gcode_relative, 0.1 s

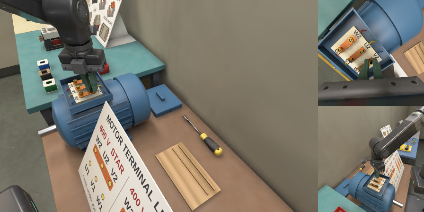R 460 192 257, 0 0 -100, 66 -75 0, 9. Base. Camera 270 -278 629, 52 49 -70, 69 -72 1

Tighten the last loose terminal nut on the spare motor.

G91 G1 X0.1 Y0.0 Z-0.3 A0.0 B0.0 C0.0 S24.2
